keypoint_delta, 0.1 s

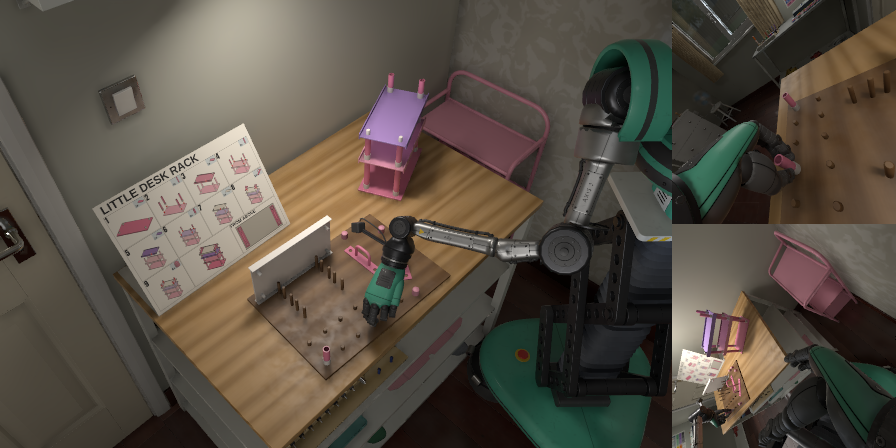R 773 898 1157, -86 13 -50, -26 72 64, 96, tips 15 -12 123, 21 106 124, 4 106 125, -13 107 122, -28 104 102. L 76 1107 731, -3 100 -6, 42 7 91, 7, tips 14 -35 125, 25 -57 127, 6 -57 125, -10 -40 63, -21 -39 57. Base. Camera 1152, -1 74 68, 100 1 0

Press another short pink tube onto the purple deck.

R500500500t500500500 L499471524497499493502500507t502489497i498509497m500504498r500500498l500499498 B500500500
